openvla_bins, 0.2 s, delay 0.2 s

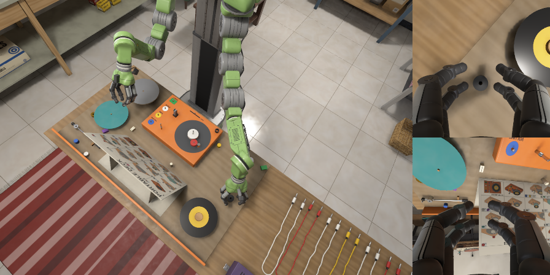R -381 -168 1014, -24 79 56, 89 41 -19, 23, tips 18 -20 147, 18 19 147, -18 19 147, -18 -19 147. L 123 289 1030, -7 76 64, -99 -1 -10, 46, tips 18 31 146, 18 -31 147, -18 -30 146, -18 31 146. Base. Camera 1114, 10 -43 -90

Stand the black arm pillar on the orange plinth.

128 128 128 128 128 128 46 128 128 128 128 128 128 128 128 128 128 128 128 127 132 137 128 128 128 94 128 128 128 128 128 128 128 128 128 128 128 128 128 128 128
